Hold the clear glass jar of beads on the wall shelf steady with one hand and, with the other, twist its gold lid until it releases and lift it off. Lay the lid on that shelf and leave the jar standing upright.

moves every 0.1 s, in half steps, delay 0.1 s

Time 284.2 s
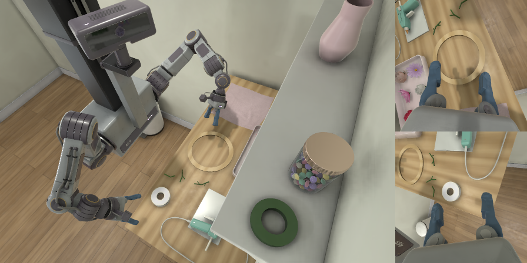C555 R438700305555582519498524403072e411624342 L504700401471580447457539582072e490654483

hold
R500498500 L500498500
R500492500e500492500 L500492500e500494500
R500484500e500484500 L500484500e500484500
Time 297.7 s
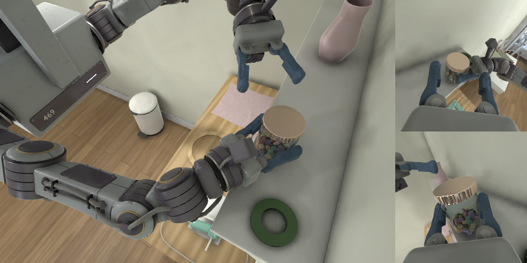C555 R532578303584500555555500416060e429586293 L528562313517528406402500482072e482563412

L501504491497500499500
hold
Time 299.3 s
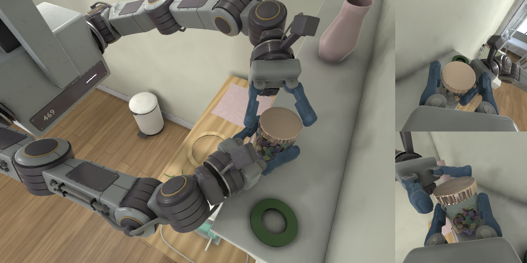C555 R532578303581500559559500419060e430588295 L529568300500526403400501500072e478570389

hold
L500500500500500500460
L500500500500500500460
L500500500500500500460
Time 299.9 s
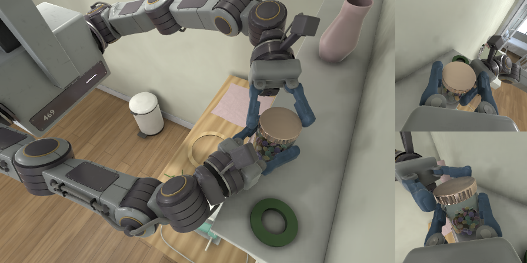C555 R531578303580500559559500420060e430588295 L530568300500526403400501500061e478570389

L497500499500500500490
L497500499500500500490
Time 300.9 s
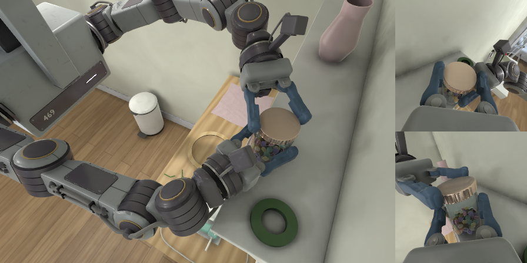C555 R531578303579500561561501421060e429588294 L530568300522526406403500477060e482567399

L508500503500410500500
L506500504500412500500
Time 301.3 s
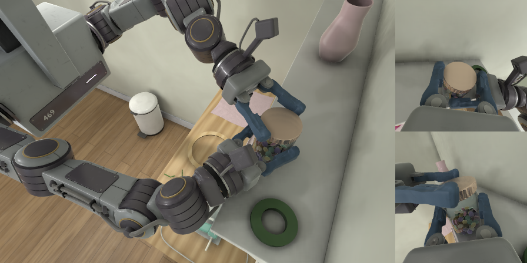C555 R531578303581500559559500419060e430588295 L531568300564526428425500434060e478563396

L500498504499422498500
L500498504499434498500
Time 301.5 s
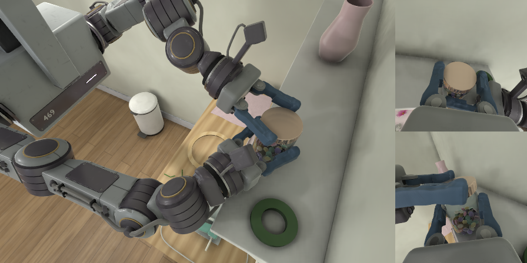C555 R531578303581500559559500419060e430588295 L531568301579526444443500418060e473561388

L497500503500454500500
L497500503
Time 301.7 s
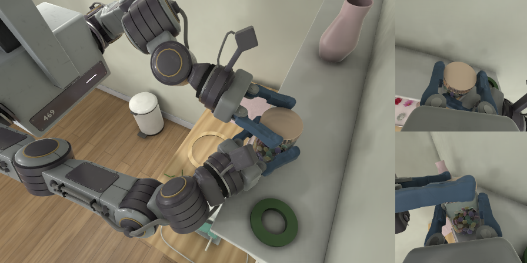C555 R531578303581500559559500419060e430588295 L532568301588526461460500409060e466562377

hold
hold
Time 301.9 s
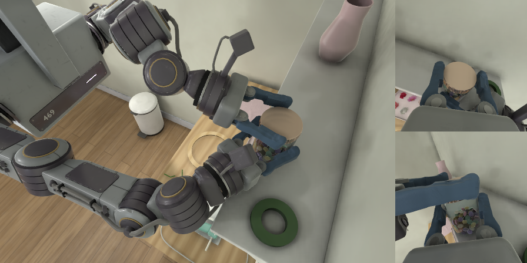C555 R531578303580500559559500420060e430588295 L531568301592526470469500405060e459564370

hold
hold
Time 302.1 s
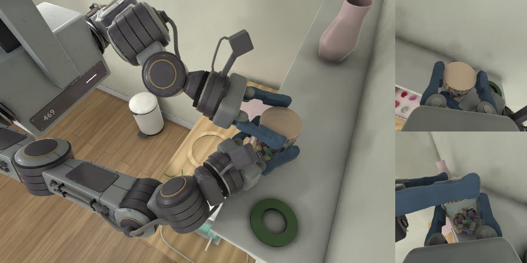C555 R531578303580500559559500420060e430588295 L531568301592526471470500405060e459564370

L497500499500502500512
L498500501500504500500
L497498499500508500500
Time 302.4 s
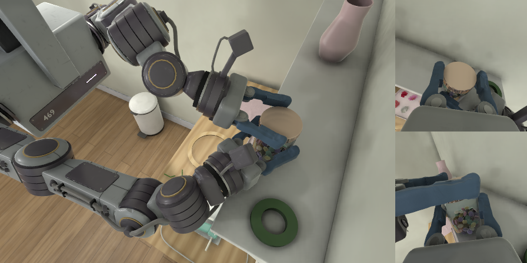C555 R531578303580500559559500420060e430588295 L531568301592526471470500405060e459564370

L498498501500514500500
L501498497500534500500
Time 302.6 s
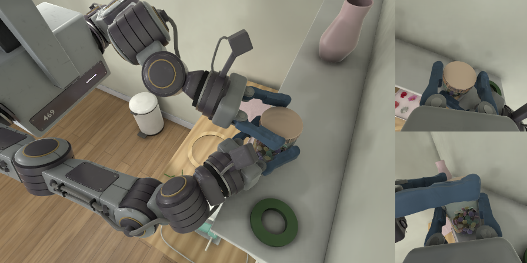C555 R531578303581500559559500419060e430588295 L531568301592526470468500405068e460563371

L501500497500558500500
L499502496500586500500
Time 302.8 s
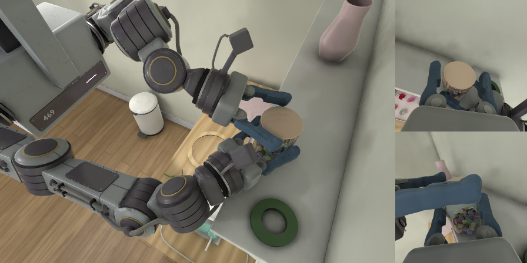C555 R531578303581500559559500419060e430588295 L531567301589526461460500408072e467561380

L494504496501608502500
L492504497501624502500
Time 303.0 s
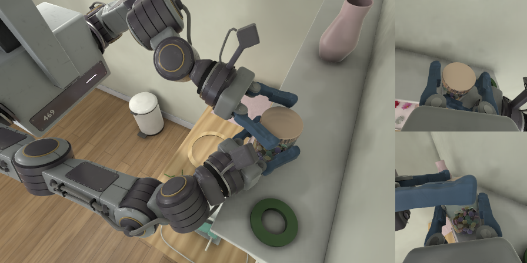C555 R532578303581500559559500419060e430588295 L531568301577526442440500420072e475561391

L491498499498630501500
L493496503497618497500
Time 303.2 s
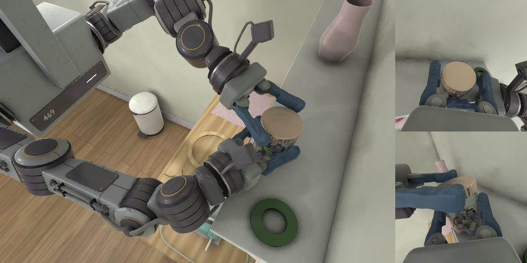C555 R532578303581500559559500419060e430588295 L531568300561528426423499437072e478563396

L493494505495598498500
L495496504497576497500
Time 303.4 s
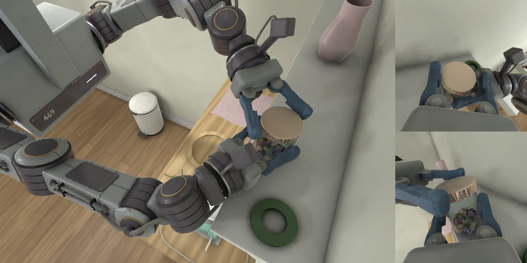C555 R532578303581500559559500419060e430588295 L530568300532528409406499466072e481566399

L495498504497548499500
hold
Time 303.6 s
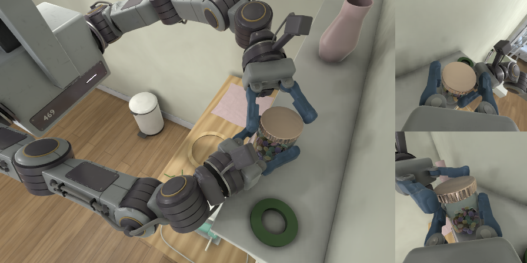C555 R532578303581500559559500419060e430588295 L530568300507526404400499493072e479569390

L497500503499510498500
L498500501
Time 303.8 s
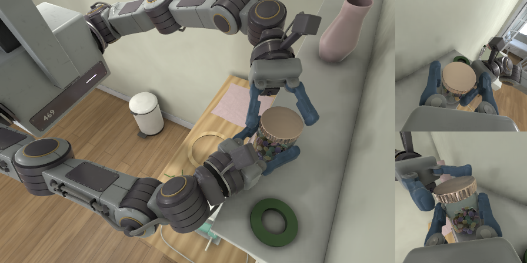C555 R532578303581500559559500419060e430588295 L530568300501526403400500498072e478569389

hold
hold
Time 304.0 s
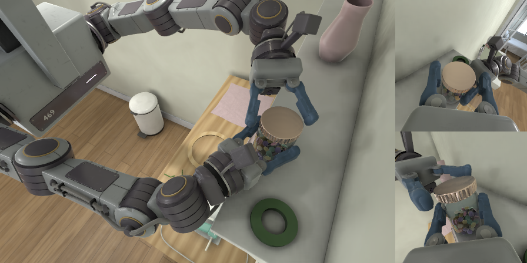C555 R532578303581500559559500419060e430588295 L530568300500526403400500500072e478570388

L500500500500498500460
L500500500500496500460
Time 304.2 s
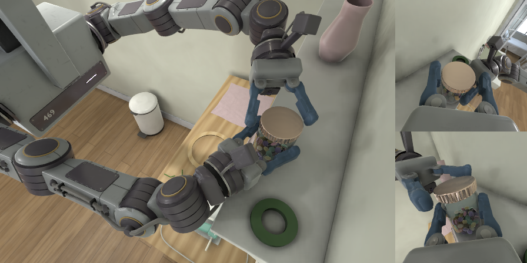C555 R532578303581500559559500419060e430588295 L530568300500526403400500500072e478570388

L500500500500492500460
L502500499500486500500
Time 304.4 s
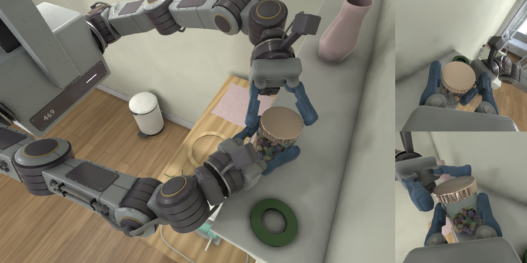C555 R532578303581500559559500419060e430588295 L530568300501526403400500499068e478570389

L502500499500470500460
L502500499500450500460
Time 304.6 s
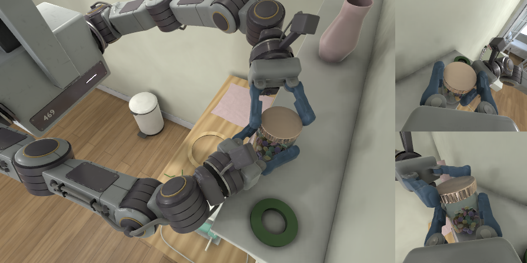C555 R531578303580500559559500420060e430588295 L530568300507526404400500493060e480569393

L503500501500428500490
L503500503500412500490e498472535
